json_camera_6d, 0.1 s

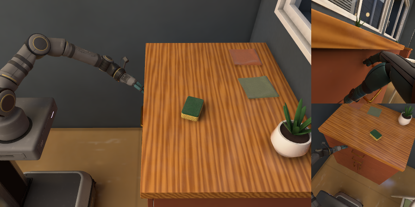R -59 -68 1267, 69 52 50, 38 32 -87, 81, tips 13 -11 103, 16 86 105, 3 90 105. Camera 916, 0 -71 -71
{"arm": {"position": [-0.059, -0.068, 1.267], "rotation": [0.611, -0.792, -0.022, 0.384, 0.320, -0.866], "gripper": 0.081, "thumb": [0.013, -0.011, 0.103], "index": [0.016, 0.086, 0.105], "middle": [0.003, 0.090, 0.105]}}

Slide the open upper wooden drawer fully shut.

{"arm": {"position": [-0.060, -0.066, 1.265], "rotation": [0.609, -0.793, -0.015, 0.402, 0.325, -0.856], "gripper": 0.081, "thumb": [0.014, -0.010, 0.103], "index": [0.022, 0.093, 0.102], "middle": [0.004, 0.090, 0.105]}}
